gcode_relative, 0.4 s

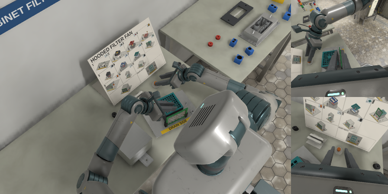R 564 -417 64, 68 20 -71, 28 -96 0, 42. L 365 -278 189, -24 -72 -65, -95 31 0, 14. Camera 16 247 1273, 37 -37 -85, -72 -70 -1

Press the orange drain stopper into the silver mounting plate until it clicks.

T1 G91 G1 X17.5 Y5.7 Z-23.8 A-0.1 B-0.4 C0.5 S42.1
